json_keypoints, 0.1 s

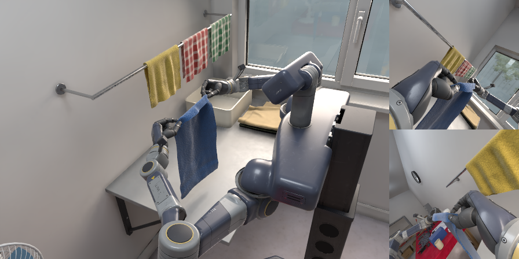R 438 -160 1212, -18 98 -7, 92 19 34, 0, tips 17 40 123, 17 55 124, 6 45 63, -10 43 56, -22 42 51. L 441 62 1210, -21 -97 -7, -92 23 -33, 0, tips 16 -40 123, 17 -55 124, 6 -45 63, -10 -43 56, -22 -42 51. Base. Camera -112 825 1808, 44 -70 -56, -87 -49 -7
{"right": {"points": [460.1, -277.3, 1219.9, 429.0, -161.5, 1208.2, 447.4, -157.7, 1215.0], "thumb": [17.4, 39.7, 123.2], "index": [16.5, 54.9, 124.2], "middle": [6.3, 44.7, 62.5], "ring": [-9.9, 42.9, 55.9], "little": [-21.8, 41.7, 50.7]}, "left": {"points": [466.0, 178.9, 1218.8, 431.4, 64.2, 1206.6, 449.7, 59.7, 1213.3], "thumb": [16.4, -39.8, 122.7], "index": [16.7, -55.2, 123.9], "middle": [6.3, -44.7, 62.9], "ring": [-10.0, -43.3, 55.8], "little": [-21.9, -41.9, 50.7]}, "base": [0.0, 0.0, 0.000]}

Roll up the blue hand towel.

{"right": {"points": [460.3, -278.1, 1219.0, 429.3, -162.4, 1207.4, 447.7, -158.5, 1214.1], "thumb": [19.5, 70.8, 106.8], "index": [22.4, 24.9, 107.1], "middle": [6.3, 44.8, 62.5], "ring": [-10.0, 43.1, 55.8], "little": [-21.4, 41.7, 50.7]}, "left": {"points": [466.5, 180.0, 1218.0, 432.1, 65.3, 1205.8, 450.4, 60.8, 1212.5], "thumb": [19.9, -69.6, 107.3], "index": [22.8, -25.9, 107.5], "middle": [6.3, -44.5, 62.7], "ring": [-10.1, -43.6, 55.6], "little": [-21.5, -41.9, 50.7]}, "base": [-0.1, -0.1, 0.000]}
